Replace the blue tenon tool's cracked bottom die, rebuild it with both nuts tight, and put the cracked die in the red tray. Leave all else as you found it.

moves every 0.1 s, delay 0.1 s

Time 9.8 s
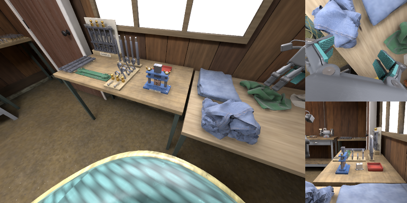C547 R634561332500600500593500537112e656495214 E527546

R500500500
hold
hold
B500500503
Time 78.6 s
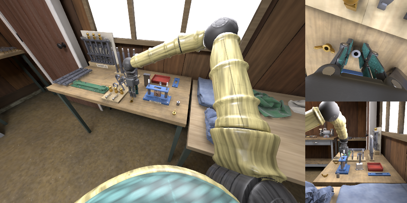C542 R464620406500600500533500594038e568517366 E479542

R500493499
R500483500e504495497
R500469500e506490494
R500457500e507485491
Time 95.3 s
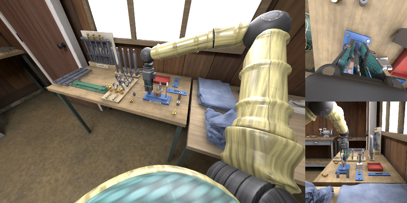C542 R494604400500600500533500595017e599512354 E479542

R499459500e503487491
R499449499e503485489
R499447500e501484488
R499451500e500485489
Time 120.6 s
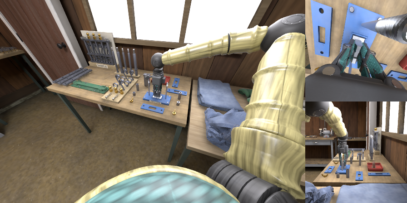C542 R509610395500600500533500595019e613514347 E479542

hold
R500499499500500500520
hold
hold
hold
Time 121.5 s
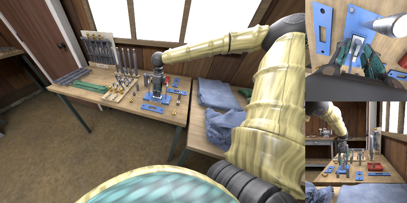C542 R509607395500600500532500595039e613513346 E479542

R492471478e502489491
R487489465e499490494
R484507457500500500529e495492498
R484518454e492494501
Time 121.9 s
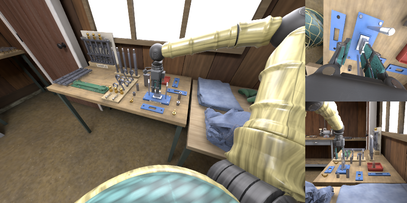C542 R506597386500600500532500595039e614508343 E479542

R486523460e490497504
R491529474e490502508
R495530487e491506510
R498522495e496506507
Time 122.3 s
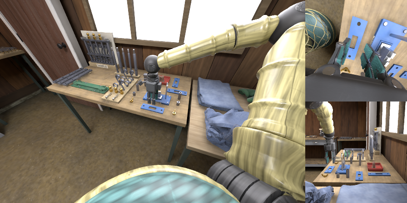C542 R501607370500600501532499595048e610507344 E479542

R499512498
R500504499
hold
hold
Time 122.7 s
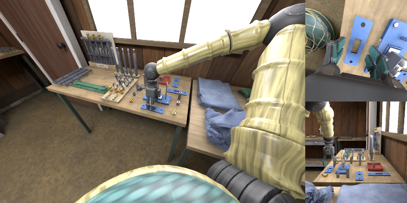C542 R500613368500600500532500595068e608508346 E479542

R500509500
R500517500
R500517500
R500512499
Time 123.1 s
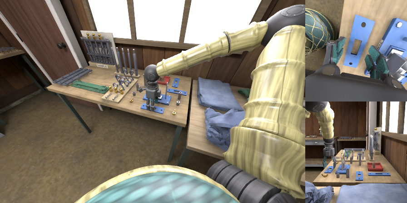C542 R500617368500600500532500595068e608509348 E479542

R500506499
hold
hold
R499499500500500500468
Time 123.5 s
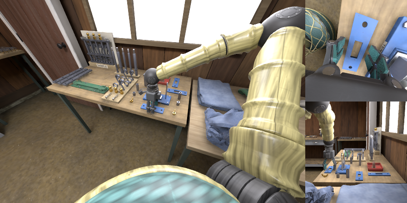C542 R500620368500600500532500595068e607510349 E479542

hold
hold
hold
R500498500
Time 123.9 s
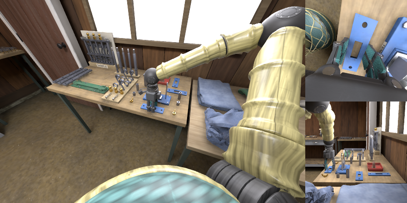C542 R500620368500600500533500595049e607510349 E479542

R500488500e505500497
R500475500e508496493
R500461500e509489487
R499451499e509486484
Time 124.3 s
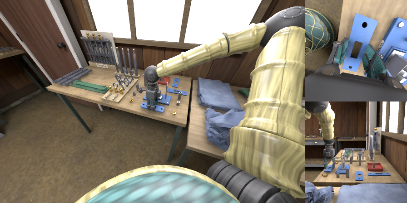C542 R500616368500600500532500595049e608509347 E479542

R499447500e509485483
R501447504e508486484
R504451513e507490487
R507457522e506494491
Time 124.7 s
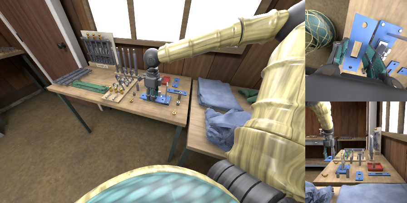C542 R501594369500600500532500595049e613504340 E479542

R510466533e505499496
R513475541e503503500
R514482542
R513486538
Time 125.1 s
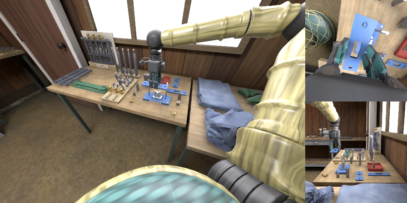C542 R505580382500600500532500595049e615503338 E479542

R508496526
R504506515
R501510506
R500506501
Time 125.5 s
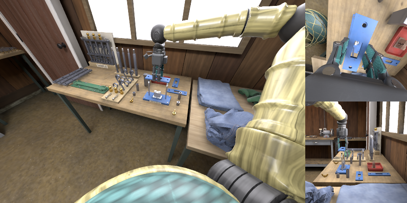C542 R509578394500600500532500595049e615504339 E479542

R500502499
hold
hold
hold
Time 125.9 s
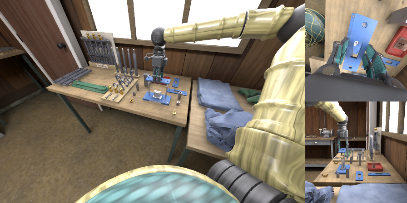C542 R509580395500600500532500595049e615505340 E479542

R499499499
hold
R499500499
R499502499
R499504499
R499504500e500504503
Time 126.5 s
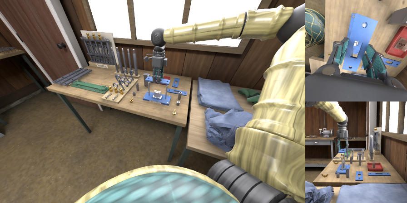C542 R509581395500600500532500595049e615505340 E479542

R500502500
hold
hold
hold
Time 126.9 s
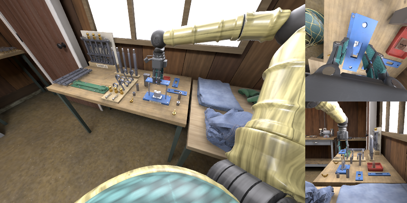C542 R509583395500600500532500595049e615506340 E479542

R499509499
R499521499
R499532500
R500535500e498513510
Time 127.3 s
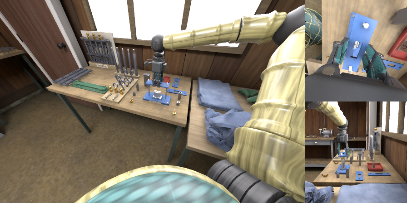C542 R509589395500600500532500595049e614507342 E479542

R499530499e499512509
R499522499500500500500e499508506
R500512499
R500507499
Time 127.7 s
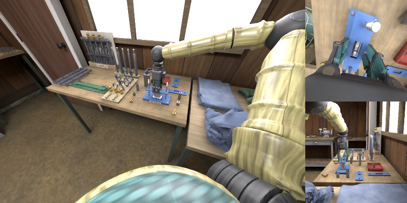C542 R509602395500600500532500595049e614512345 E479542

hold
R499500500
hold
hold
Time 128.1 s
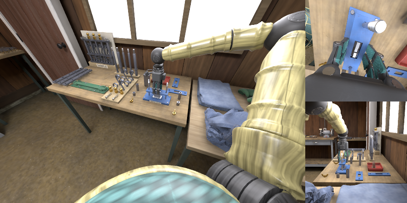C542 R509603395500600500532500595049e614512346 E479542

R499508499
R500518499
R500522499
R500529499e498512508
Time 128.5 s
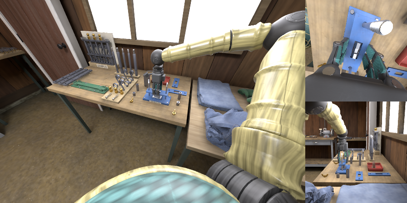C542 R509607395500600501532499595050e613512347 E479542

R500519500
R499507499
hold
R500499499
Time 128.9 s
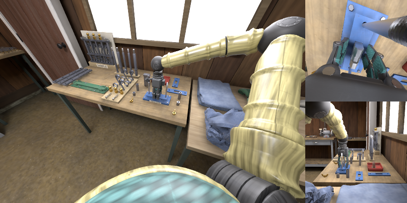C542 R509615395500600500532500595049e612516349 E479542

hold
hold
R499499500
R499500500
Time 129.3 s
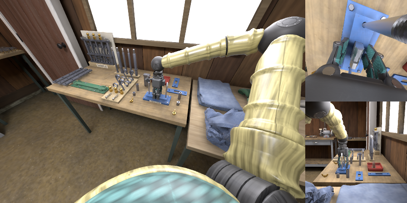C542 R509615395500600500532500595049e612516349 E479542

R500502500
R500498500
hold
R499498499
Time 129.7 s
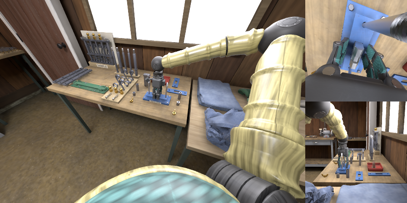C542 R509615395500600500533500595049e612516348 E479542

hold
hold
hold
R500500500500500500514
hold
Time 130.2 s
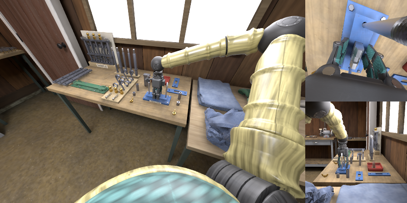C542 R509615395500600500532500595049e612516349 E479542

hold
hold
R499495499
R499484499
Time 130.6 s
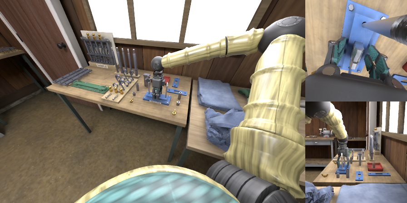C542 R509615395500600500532500595064e612516349 E479542

R499471500
R500458500e505488489
R499451500e504487489
R497449502e500485490
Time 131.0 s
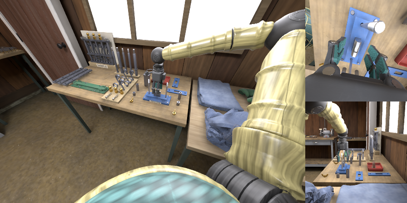C542 R509600395500600500532500595064e613512345 E479542

R490451507e491483494
R478460514e477484503
R467473521
R460487527
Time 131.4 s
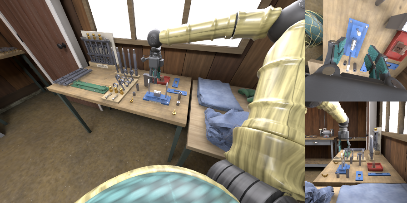C542 R503581399500600500532500595064e610505343 E479542

R457495529500500500480e452495520
R457499529e452500521
R457502530e452502520
R457507529e452505519
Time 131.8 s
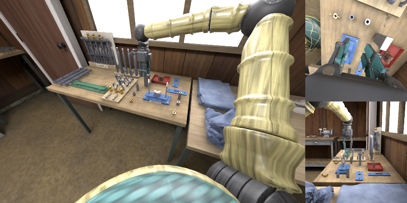C542 R485579412500600499532501595044e590502351 E479542

R462516525501500500500e458510518
R472532519e469515517
R484543512e481518515
R494543505e492517511
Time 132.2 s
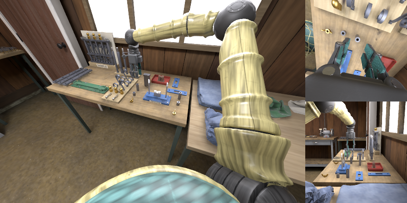C542 R470588421501600499532501595044e571506359 E479542

R499535501e498513508
R500523499
R500513499
hold
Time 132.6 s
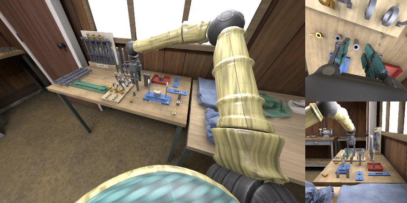C542 R469601422500600500532500595044e569512363 E479542

R501501500
hold
hold
hold
R500508499
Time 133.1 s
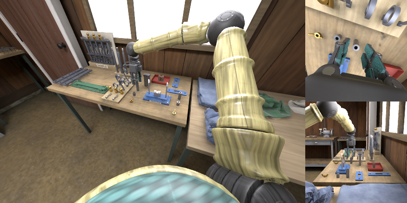C542 R469602422500600500532500595044e569512363 E479542

R500516500
R500520500
R499519500e499510505
R499514499
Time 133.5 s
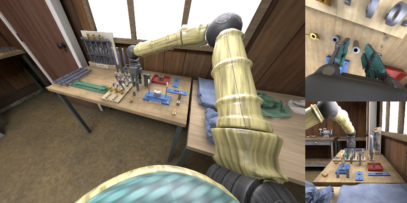C542 R470608422500600500532500595044e568514364 E479542

R500508500
R500503500
hold
hold
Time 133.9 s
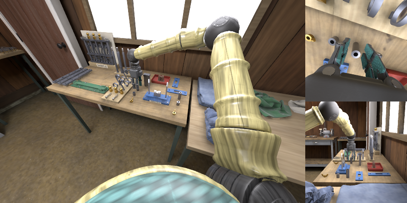C542 R470612422500600500532500595044e568516365 E479542

R500500500500500500464
hold
hold
hold
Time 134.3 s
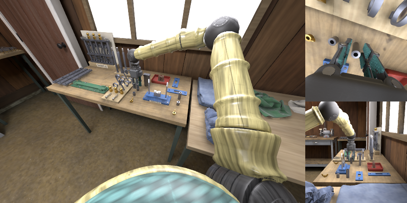C542 R470612422500600500532500595023e568516365 E479542

hold
hold
R500492499
R500479499
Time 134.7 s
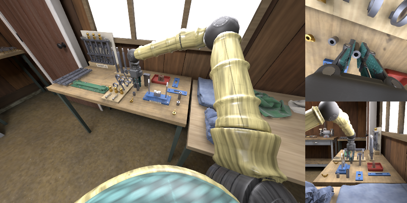C542 R470612422500600500532500595017e568516365 E479542

R505466495
R514456487e521481486
R522454480e530481483
R526456476e533480480
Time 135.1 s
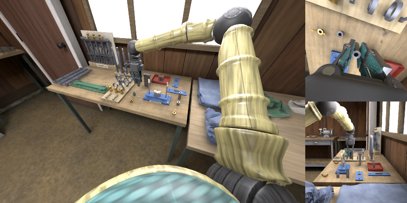C542 R474597419500600500532500595017e573510361 E479542

R527458474e534482479
R528458474
R528460475
R526462477
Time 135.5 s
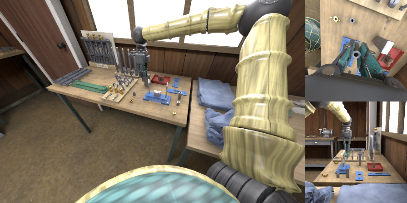C542 R485579408499600501532499595017e588502352 E479542

R521472481e524493483
R515488486e517499491
R508501493
R503506497
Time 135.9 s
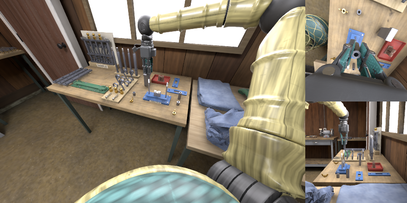C542 R494570401500600500532500595017e598498344 E479542

R500506499
hold
hold
hold
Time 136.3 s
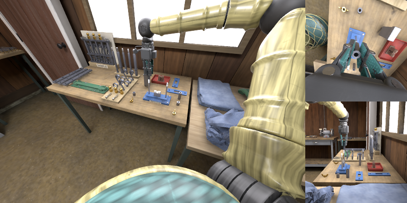C542 R494572400500600500532500595017e599499344 E479542

R499503499
R500508500
R500514500
R500520499
R499531499e500512509
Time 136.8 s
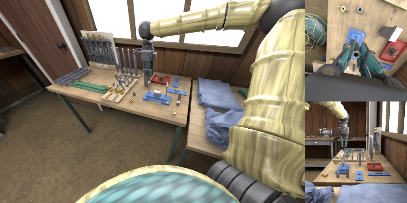C542 R494575400500600500532500595017e599500345 E479542

R499541500e500516512
R500546500e498515512
R500543499e498513510
R500533499e498511508
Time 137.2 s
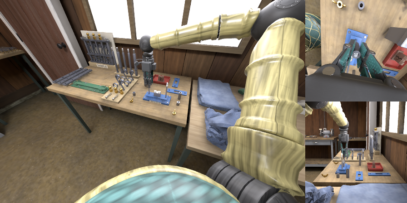C542 R494592400500600500532500595017e599505349 E479542

R500523499
R500513500
R499508500
hold
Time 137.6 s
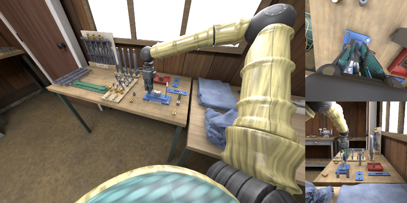C542 R494603400500600500532500595017e598509352 E479542

R500501499
R500500499
hold
hold
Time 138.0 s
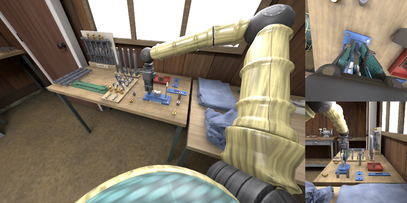C542 R494604400500600500532500595017e597509352 E479542

hold
R500500500500500500521
hold
hold
hold
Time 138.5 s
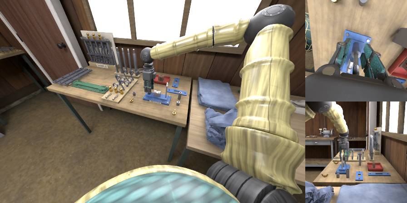C542 R494604400500600500532500595038e597509352 E479542

R499493499
R499481499
R500466500e504491492
R500454500e506488489
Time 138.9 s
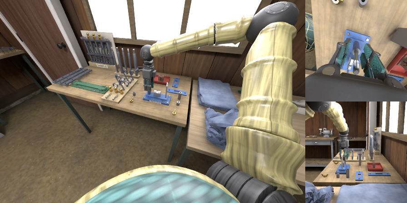C542 R494599400500600500532500595038e598507351 E479542

R508451499e510488486
R519455498e519490483
R533467497e530498481
R545483496e540507481
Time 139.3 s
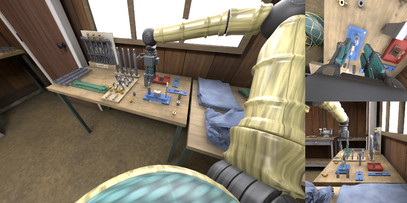C542 R500579400500600500532500595038e603503345 E479542

R552496495499500500506e545514480
R554501494e546518479
R553502494500500499500e544521479
R553502494e543524478
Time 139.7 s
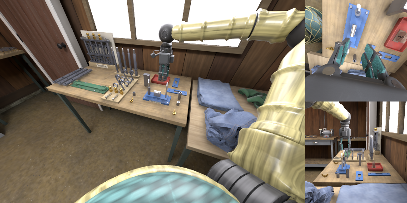C542 R522577397499600500532501595044e622508336 E479542

R552505494e542527478
R552509494e541533479
R545520495e534533483
R532535496e525531489
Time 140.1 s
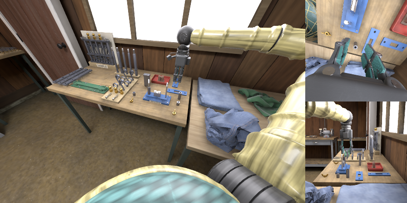C542 R544580395499600500532500595044e641520327 E479542

R519543498e515525496
R508543499e507517501
R501533499e502511504
R499521499
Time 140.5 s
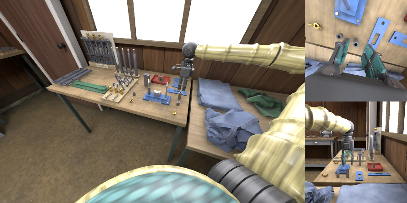C542 R552598394500600500532500595044e649532324 E479542

R499510499
R500503499
hold
hold
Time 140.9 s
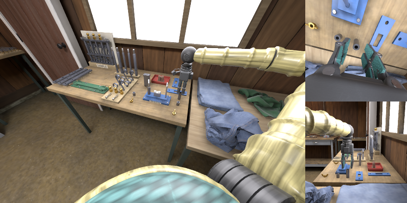C542 R552602394500600500532500595044e649534325 E479542

R499508500
R499517500
R499520500
R500518500
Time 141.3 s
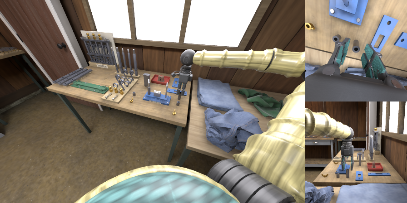C542 R551607394500600500532500595044e649534325 E479542

R500514499
R499509499
hold
hold
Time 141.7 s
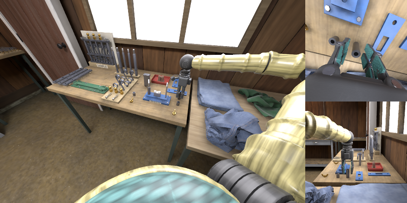C542 R551612394500600500532500595044e648535326 E479542

R500499500500500500463
hold
hold
R499500499
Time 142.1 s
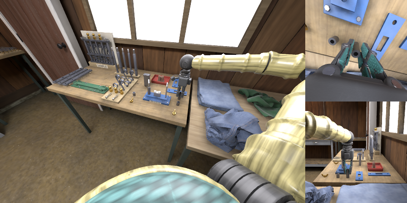C542 R552612394500600500532500595017e649535326 E479542

R499498499
R499489499
R499476500e501497497
R499462500e501493495
